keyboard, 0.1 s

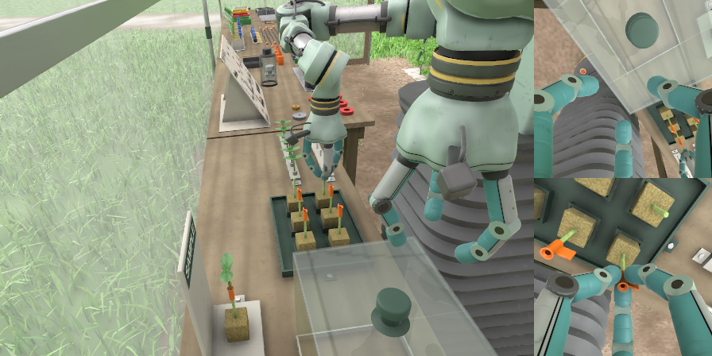R 101 427 680, 0 100 -1, -7 1 100, 5, tips 0 -11 146, 9 5 146, -10 5 146. L 153 250 274, 0 100 0, -100 0 -9, 54, tips 0 35 147, 30 -18 147, -31 -17 147. Base. Camera 539, -4 54 84, 100 7 0

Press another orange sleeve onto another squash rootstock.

R> x5 thumb 0 -2 1 index 3 2 2 middle -3 2 1
